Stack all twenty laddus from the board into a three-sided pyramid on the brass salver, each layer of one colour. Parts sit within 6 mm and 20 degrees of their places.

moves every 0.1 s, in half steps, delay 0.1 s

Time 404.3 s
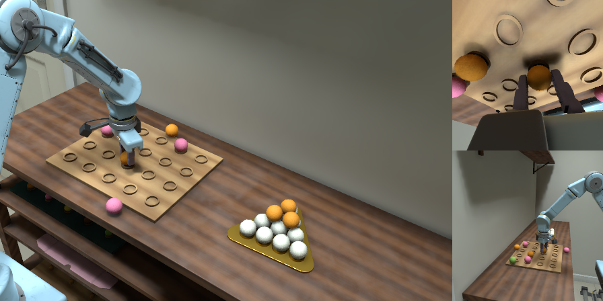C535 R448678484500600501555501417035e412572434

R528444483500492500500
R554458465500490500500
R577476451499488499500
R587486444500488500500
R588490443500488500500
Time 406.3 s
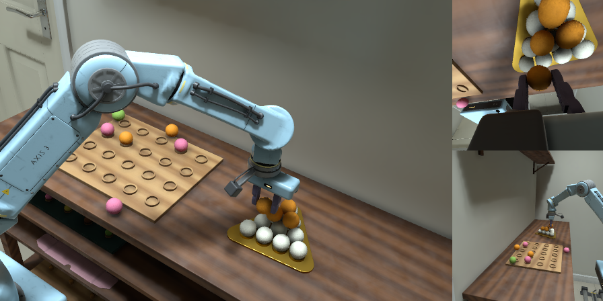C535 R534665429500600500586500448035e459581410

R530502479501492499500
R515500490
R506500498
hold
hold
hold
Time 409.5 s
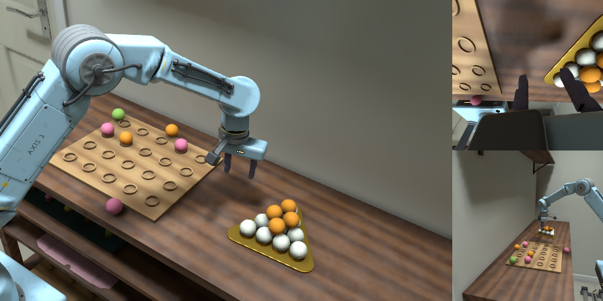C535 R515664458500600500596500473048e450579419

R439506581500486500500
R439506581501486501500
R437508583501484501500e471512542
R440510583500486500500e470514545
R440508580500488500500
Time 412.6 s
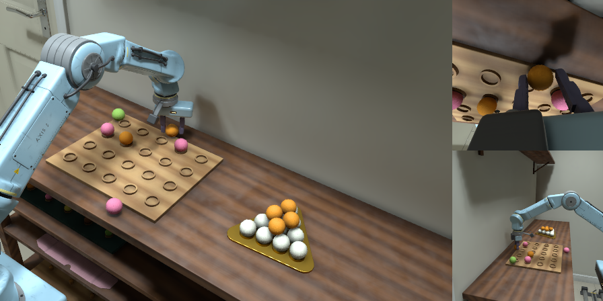C535 R470681518500600500600500498042e433597452

hold
hold
R500482500500500500497
R501462499500500500497
R508446488500496500500
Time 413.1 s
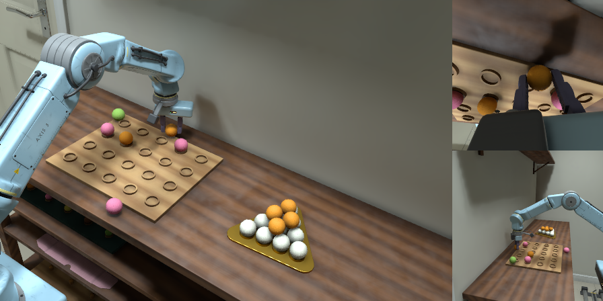C535 R470680518500600500600500498036e433597452

R518444476500492500500
R537458451500490500500
R552474429500488500500
R563484417500488500500
R563486417500488500500
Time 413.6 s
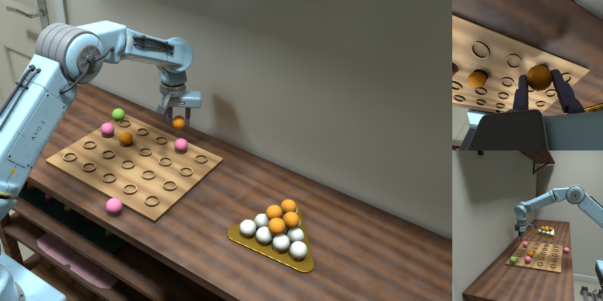C535 R478668508500600500600500505035e435588443

R564488416500488500500
R563490417500488500500
R561490419500488500500
R563490417500488500500
R563490417499488499500
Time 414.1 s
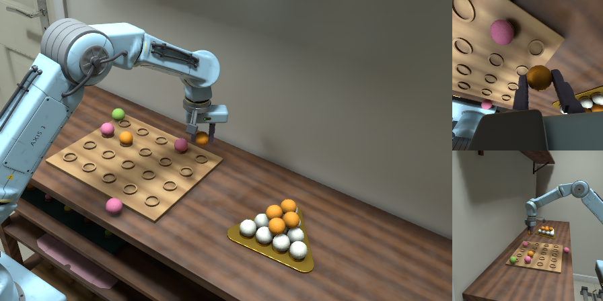C535 R495665485500600500599500516035e443581429

R564492416499488499500
R564492416500488500500
R563494417500488500500
R564494416500488500500
R564494419500488500500
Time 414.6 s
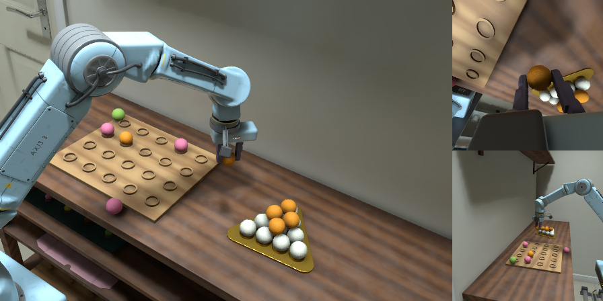C535 R511663464500600500596500526035e452579417

R564496419500488500500
R564498416500488500500
R563496417500488500500
R563498417499488499500
R566504417499488499500
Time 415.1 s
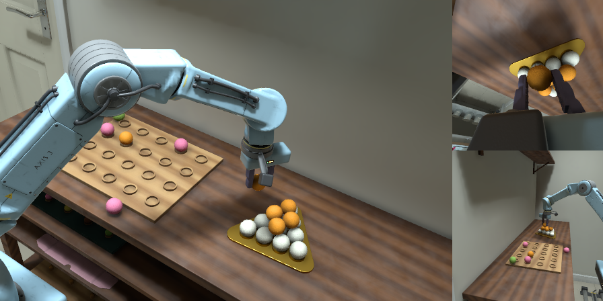C535 R530662439500600500592500539035e461581406

R563508420500488500500e537526470
R555510430500488500500
R544512442500488500500
R532512458500490500500
R521508473500492500500
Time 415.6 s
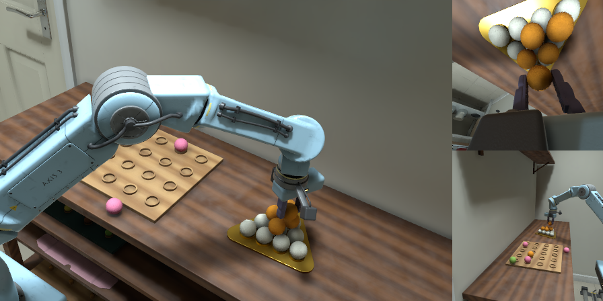C535 R546664419500600500587500549035e471587397

R512504487
hold
hold
hold
hold
R500520500
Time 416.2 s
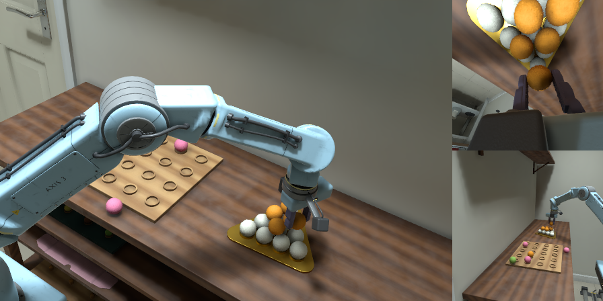C535 R549665415500600500585500552035e473589395

R500538500
R501542501
R501532501
R500522500
R500514500
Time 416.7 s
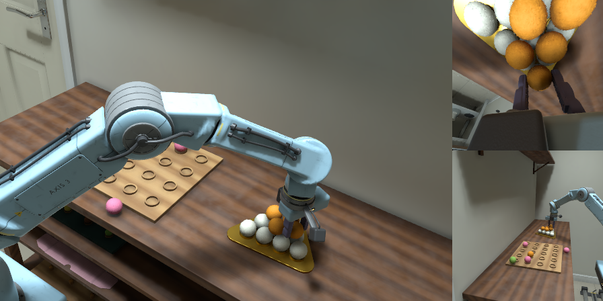C535 R549673415499600500585500552035e475592396

R500508500
R500504500500500500513
hold
hold
hold
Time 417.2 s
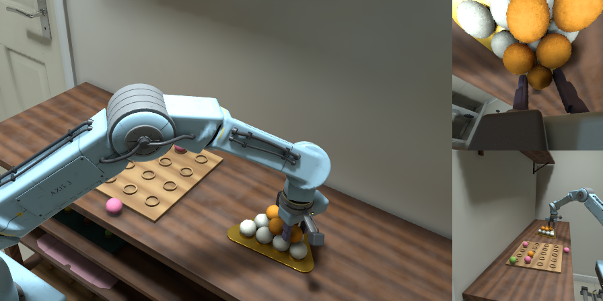C535 R549675415500600500585500552043e475593396

hold
hold
R497482500
R494464500
R485448508500506500500
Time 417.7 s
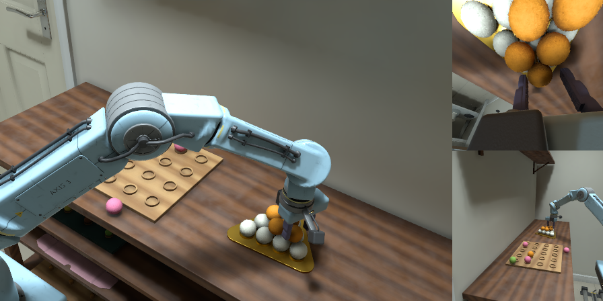C535 R549673415500600500585500552048e475592395

R475446520500516500500
R449464542500522500500
R427486560500524500500
R417498569500526500500
R418500567500526500500
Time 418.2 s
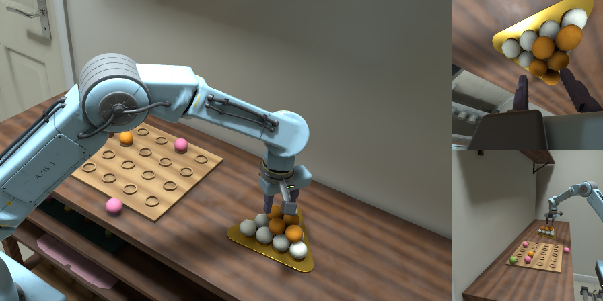C535 R536664426500600500593500537048e465583399

R420500566500526500500
R418502567500526500500
R418502567500526500500
R419504569500526503500
R419504569500526503500
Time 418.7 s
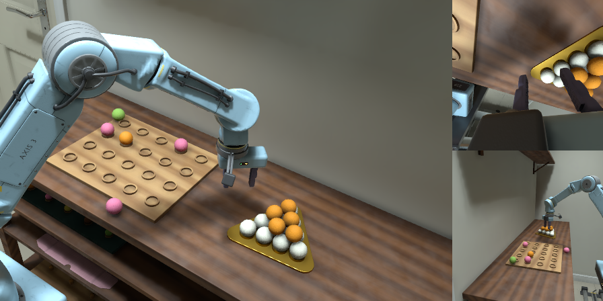C535 R516664442501600500599499515048e451574408

R419504569500526500500
R417504569500526500500
R419504569500524500500
R422506566500524500500
R419508569501526501500
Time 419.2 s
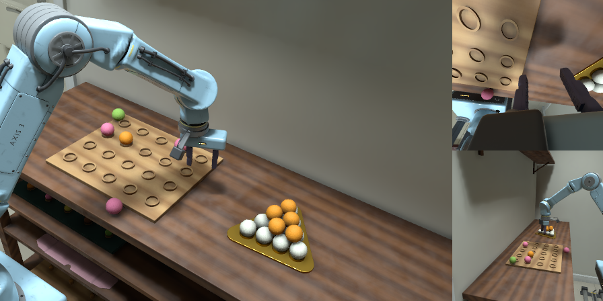C535 R491665463500600500599500488048e438571417

R421506568501526501500e455502537
R419506569499524501500
R421508568499520501500
R422510566500518500500
R421510565500516500500
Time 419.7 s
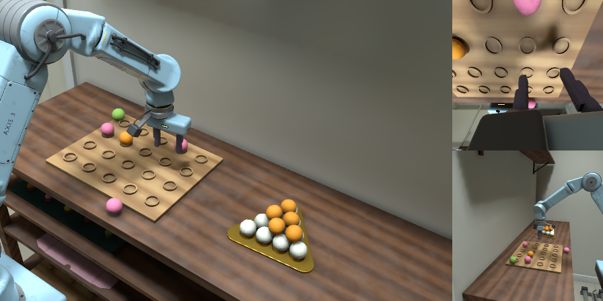C535 R471667480500600500595500468048e426571427

R420510566501514501500
R422510566501510501500
R423510564500508500500
R430510557
R442508546500502500500
